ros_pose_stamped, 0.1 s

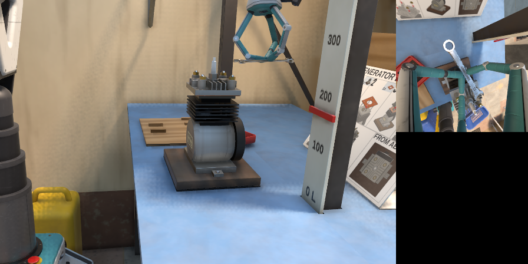R 719 -184 1019, 5 -29 -96, -63 -75 20, 6, tips 0 -4 166, 15 9 169, -6 3 167. Camera 443 -1052 1121, 13 95 -29, 99 -12 5
pose: {position: {x: 0.7194, y: -0.1837, z: 1.0190}, orientation: {x: 0.934, y: -0.326, z: 0.070, w: 0.132}}
gripper: {position: 0.0059}
thumb: {thumb_x: 0.0000, thumb_y: -0.0039, thumb_z: 0.1659}
index: {index_x: 0.0151, index_y: 0.0093, index_z: 0.1685}
middle: {middle_x: -0.0059, middle_y: 0.0025, middle_z: 0.1673}

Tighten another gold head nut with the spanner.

pose: {position: {x: 0.7207, y: -0.1846, z: 0.9927}, orientation: {x: 0.928, y: -0.340, z: 0.073, w: 0.135}}
gripper: {position: 0.0000}
thumb: {thumb_x: 0.0000, thumb_y: 0.0002, thumb_z: 0.1640}
index: {index_x: 0.0068, index_y: 0.0044, index_z: 0.1636}
middle: {middle_x: 0.0006, middle_y: -0.0008, middle_z: 0.1629}
